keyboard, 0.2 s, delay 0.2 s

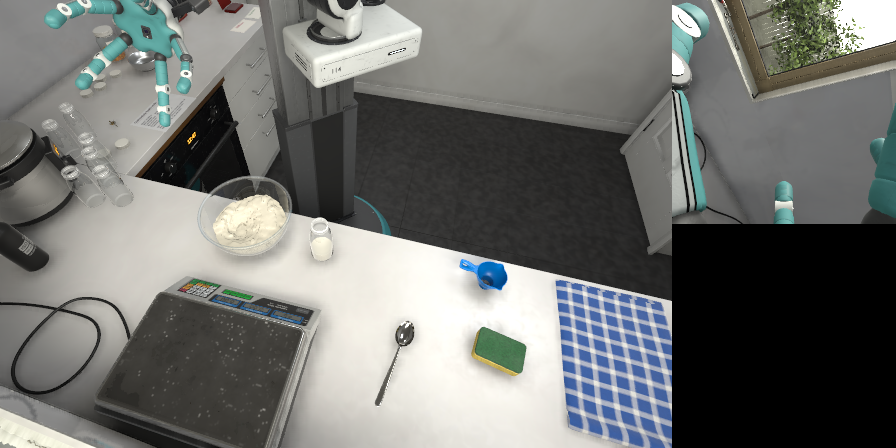R -318 265 483, -12 12 -99, -95 -29 8, 155, tips 0 -86 147, 112 -37 130, 51 69 147, -51 69 147, -112 -37 130. Camera 767, -1 81 59, 100 2 0

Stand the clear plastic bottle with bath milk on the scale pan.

> d25 f29 s11 i7 l7 x29 thumb 0 3 0 middle -4 -5 0 ring 4 -5 0
